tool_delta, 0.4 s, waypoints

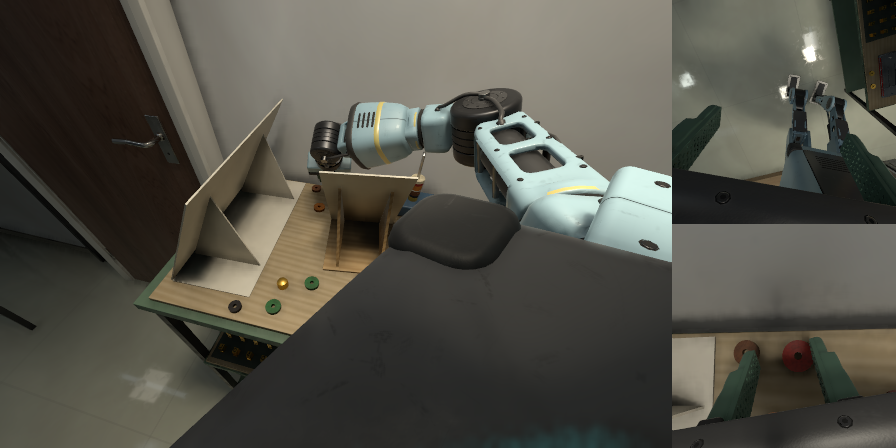R -14 485 665, 3 85 53, 100 0 -5, 47. L -312 169 -112, 0 100 0, 70 0 72, 110. Base. Head -46 46. Camera 557, 0 71 70, 100 0 0

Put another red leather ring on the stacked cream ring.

R499511525498500504500 L500500500
